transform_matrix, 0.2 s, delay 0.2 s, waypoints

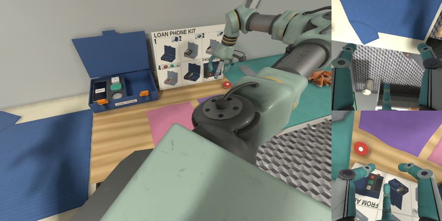R 165 -701 123, 0 0 -100, 75 66 0, 60, tips 0 -38 147, 33 19 146, -33 19 146. L 518 364 323, 0 0 -100, 0 -100 0, 142, tips 0 82 147, 71 -41 147, -71 -41 147. Base. Head -56 52. Camera 65 -63 547, 34 -51 -79, -83 -56 0
right matrix: -0.664 0.748 -0.004 0.165 0.748 0.664 0.004 -0.701 0.006 0.000 -1.000 0.123; gripper: 0.060; thumb: 0.000 -0.038 0.147; index: 0.033 0.019 0.146; middle: -0.033 0.019 0.146
left matrix: 1.000 0.000 -0.002 0.518 0.000 -1.000 0.000 0.364 -0.002 0.000 -1.000 0.323; gripper: 0.142; thumb: 0.000 0.082 0.147; index: 0.071 -0.041 0.147; middle: -0.071 -0.041 0.147
base: 0.000 0.000 0.000
head: -0.976 0.913

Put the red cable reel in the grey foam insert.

right matrix: -0.562 0.827 -0.006 0.099 0.827 0.562 0.000 -0.773 0.004 -0.005 -1.000 0.097; thumb: 0.000 -0.037 0.147; index: 0.032 0.018 0.146
left matrix: 1.000 0.000 -0.001 0.519 0.000 -1.000 -0.001 0.365 -0.001 0.001 -1.000 0.323
head: -0.975 0.913
